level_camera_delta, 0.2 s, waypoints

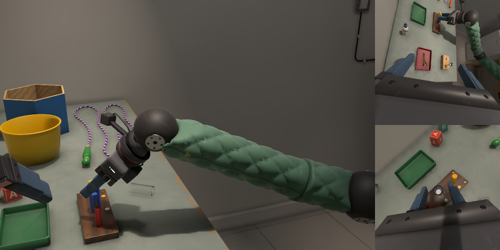R -210 436 787, -69 70 19, 26 0 97, 50. L -204 227 348, 12 66 74, 92 -36 17, 110. Camera 518, 0 35 94, 100 1 0

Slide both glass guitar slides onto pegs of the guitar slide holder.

R515476498500500500500 L500500500500500500500
